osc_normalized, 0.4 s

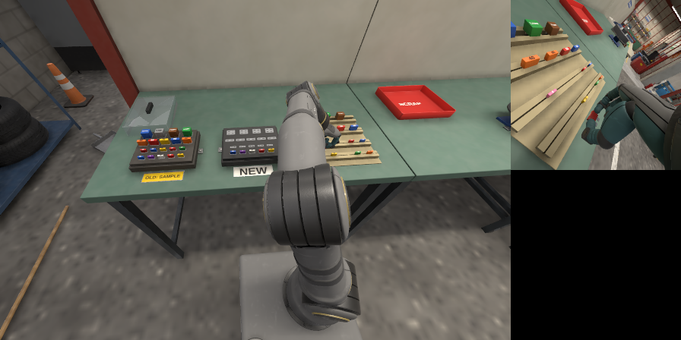R 429 -99 68, 0 0 -100, 0 -100 0, 8, tips 15 24 91, 15 52 91, 6 38 53. Base. Camera 15 152 506, 62 -5 -78, -8 -100 0

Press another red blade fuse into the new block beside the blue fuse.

[0.016, 0.013, 0.005, -0.008, 0.004, -0.004, 1.00, 0.000, 0.000, 0.000, 0.000, 0.000, 0.000, 0.000, 0.000, 0.000, 0.000, 0.000, 0.000]
